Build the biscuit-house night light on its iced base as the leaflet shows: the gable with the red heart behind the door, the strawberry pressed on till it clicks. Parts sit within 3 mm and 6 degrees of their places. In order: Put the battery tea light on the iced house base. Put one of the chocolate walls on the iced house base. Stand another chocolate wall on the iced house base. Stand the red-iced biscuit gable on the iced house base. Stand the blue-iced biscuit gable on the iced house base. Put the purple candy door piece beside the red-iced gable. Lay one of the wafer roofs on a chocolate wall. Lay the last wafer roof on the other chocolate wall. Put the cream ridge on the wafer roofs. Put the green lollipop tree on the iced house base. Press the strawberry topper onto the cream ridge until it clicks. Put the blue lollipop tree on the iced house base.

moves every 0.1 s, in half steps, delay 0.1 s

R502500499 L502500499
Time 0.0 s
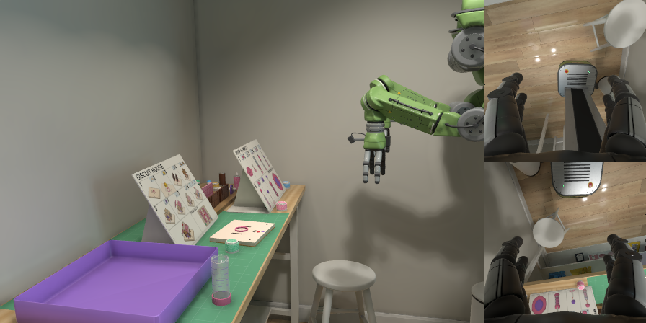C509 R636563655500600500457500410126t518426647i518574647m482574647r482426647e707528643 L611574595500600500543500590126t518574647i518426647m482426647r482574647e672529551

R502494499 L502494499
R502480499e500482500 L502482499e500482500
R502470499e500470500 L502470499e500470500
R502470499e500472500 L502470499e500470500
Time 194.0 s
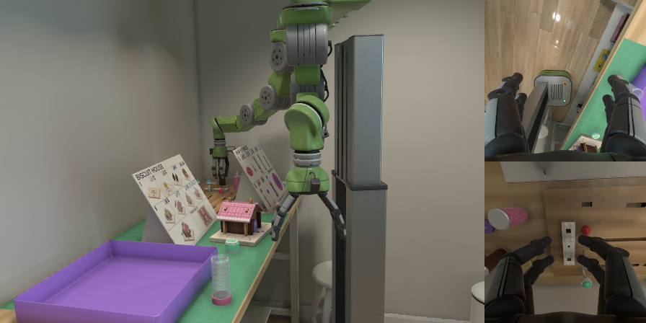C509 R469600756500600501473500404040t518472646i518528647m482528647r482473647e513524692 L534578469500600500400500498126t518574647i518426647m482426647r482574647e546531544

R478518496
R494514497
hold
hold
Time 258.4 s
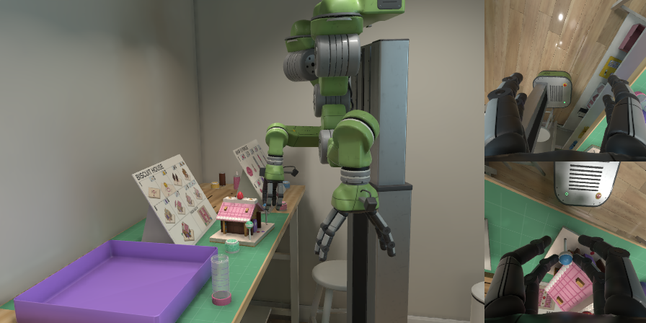C509 R524602618489599497516499401040t518472647i518528646m482519650r482482650e598538656 L558586461500600500400500491126t518574647i518426647m482426647r482574647e565540536

R503506501
R500506500
R498508501
R498508501
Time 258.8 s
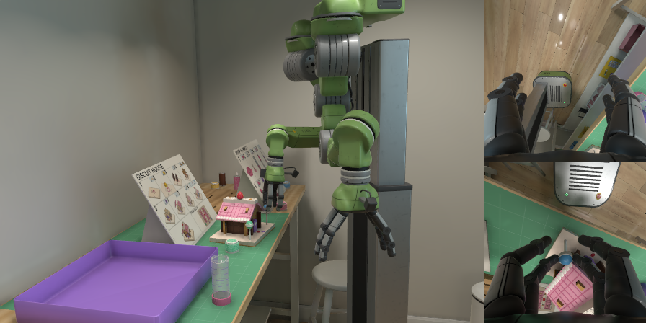C509 R524604618489599497516499401040t518472647i518528646m482519650r482482650e598538656 L558586461500600500400500492126t518574647i518426647m482426647r482574647e565540535

hold
hold
R500500500
hold
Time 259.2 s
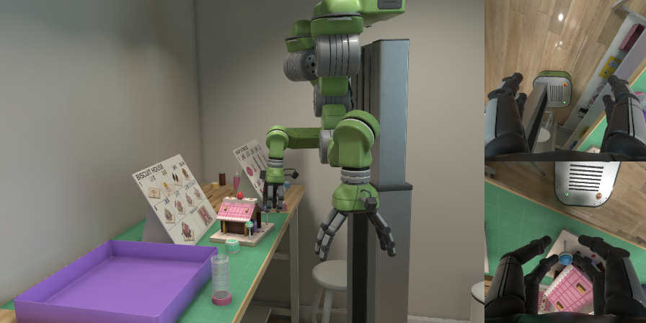C509 R524605618489599497516499401040t518472647i518528646m482519650r482482650e598538656 L558586461500600500400500492126t518574647i518426647m482426647r482574647e565540535

hold
R500504500
R498508501
R498508501e498510496
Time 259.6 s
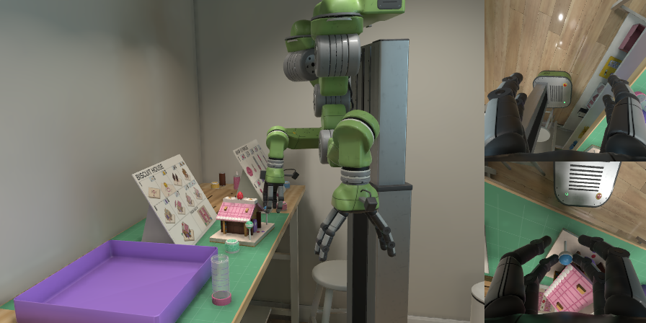C509 R524605618489599497516499401040t518472647i518528646m482519650r482482650e598538656 L558586461500600500400500492126t518574647i518426647m482426647r482574647e565540535

R498506501
R500504500
hold
hold
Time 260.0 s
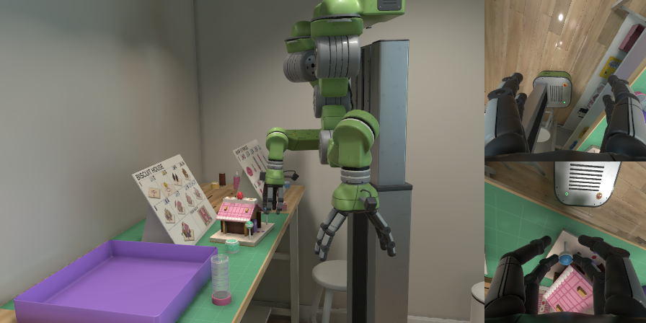C509 R524606618489599497516499401040t518472647i518528646m482519650r482482650e598540656 L558586461500600500400500492126t518574647i518426647m482426647r482574647e565540535

hold
Rm500494498r500506498
Rm500499500r500501500
Rt500499500i500501500m500501500r500499500
Rt500498500i500502500m500502500r500498500
Rt500497500i500503500m500502500r500498500
Rt500496500i500504500m500503499r500497499
Ri500504500m500505498r500495498
Rt500499500i500501500m500507498r500493498
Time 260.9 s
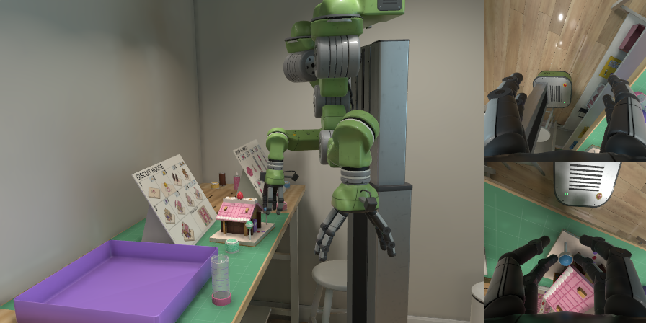C509 R524607618489599497516499401046t518469647i518531647m482522650r482479650e598540656 L558586461500600500400500492126t518574647i518426647m482426647r482574647e565540535

Rt500502500i500499500m500507498r500493498
Rt500504500i500497500m500504498
Rt500504500i500496500m500501499r500498499e499486498 Le501490502
R500490500r500500499
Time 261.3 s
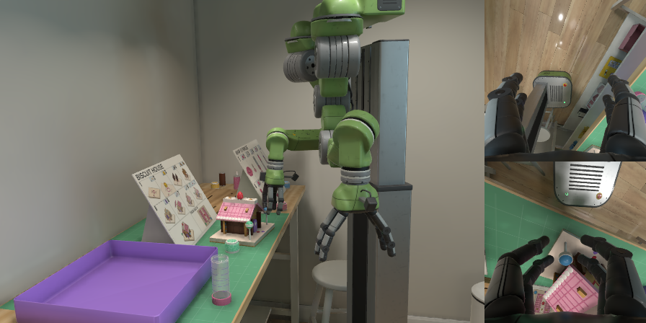C509 R524607618489599497516499401046t518469647i518531647m482529647r482472647e598540656 L558586461500600500400500492126t518574647i518426647m482426647r482574647e565540535

R500476500e500494500
R499462498
R500446496
R505434481
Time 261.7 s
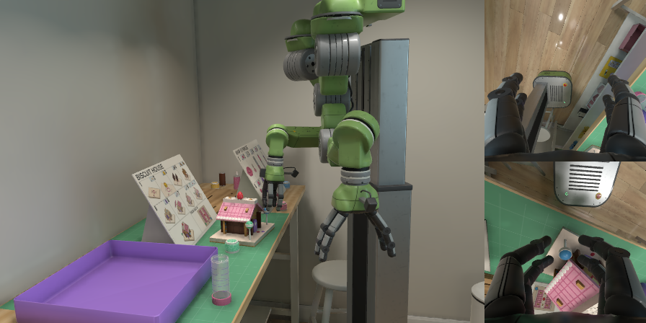C509 R524602618489599497516499401041t518472647i518528647m482529647r482472646e598538656 L558586461500600500400500492126t518574647i518426647m482426647r482574647e565539536

R507428466
R510428457
R511432454
R509448461
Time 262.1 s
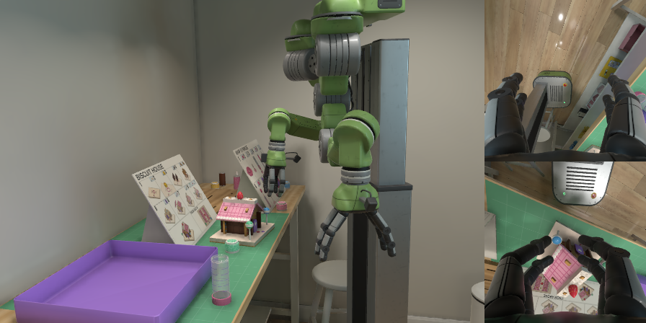C509 R525587612488599497516499401041t518472647i518528647m482529647r482472646e591536662 L558586461500600500400500492126t518574647i518426647m482426647r482574647e565539536

R506468473
R503486488
Re489542485
Re494542485
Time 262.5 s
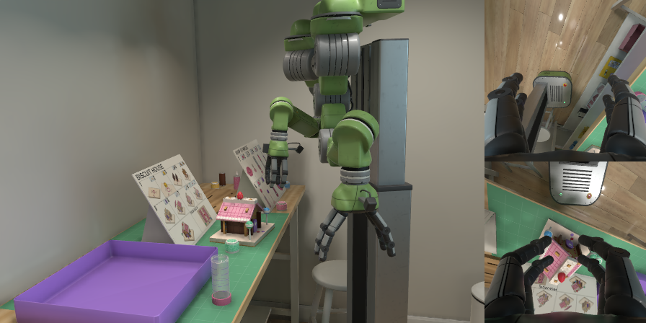C509 R527579606489599497516499401041t518472647i518528646m482529647r482472646e583537664 L557586461500600500400500492126t518574647i518426647m482426647r482574647e565539536

Re494542485
hold
hold
hold
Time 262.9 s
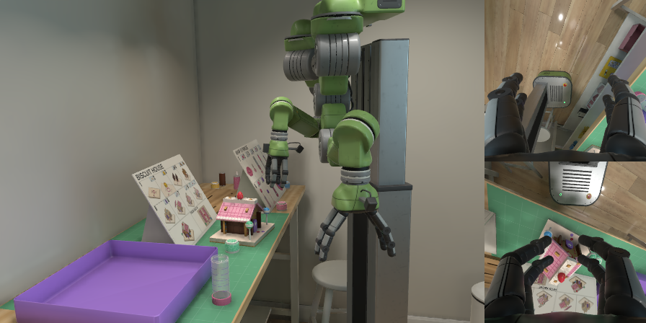C509 R527579606489599497516499401041t518472647i518528647m482529647r482472646e583537663 L558586461500600500400500492126t518574647i518426647m482426647r482574647e565539536

hold
hold
hold
hold
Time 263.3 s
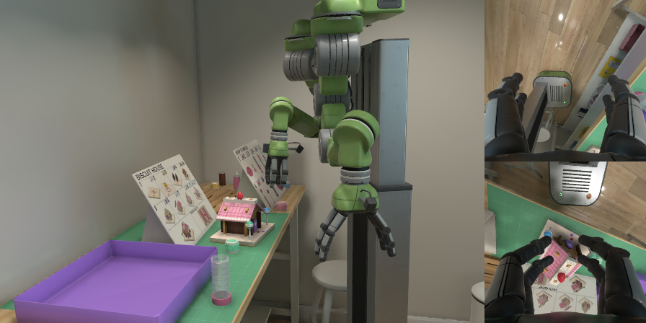C509 R527579606489599497516499401041t518472647i518528646m482529647r482472646e583537663 L557586461500600500400500492126t518574647i518426647m482426647r482574647e565539536

hold
hold
hold
hold
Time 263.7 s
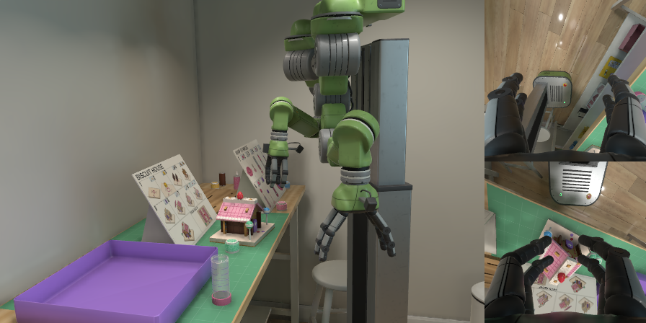C509 R527579606489599497516499401041t518472647i518528647m482529647r482472646e583537663 L558586461500600500400500492126t518574647i518426647m482426647r482574647e565539536

done
